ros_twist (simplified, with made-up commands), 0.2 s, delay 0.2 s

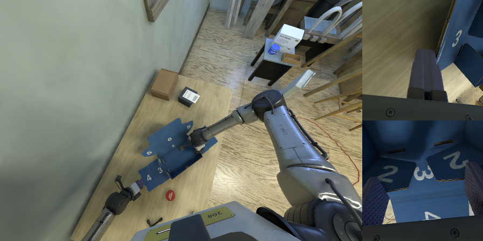R 327 -135 94, 1 0 -100, 94 34 1, 94. L 190 234 71, 29 -44 -85, 31 -79 52, 0. Base. Camera 214 -14 875, 35 -9 -93, -25 -97 0

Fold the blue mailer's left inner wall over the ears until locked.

right_twist: {linear: {x: 0.000, y: 0.000, z: 0.000}, angular: {x: 0.00, y: 0.00, z: 0.00}}
right_gripper: {position: 0.094}
left_twist: {linear: {x: 0.044, y: -0.142, z: 0.112}, angular: {x: -0.02, y: 0.06, z: -0.05}}
left_gripper: {position: 0.028}
cmd_vel: {linear: {x: 0.000, y: 0.000}, angular: {z: 0.00}}
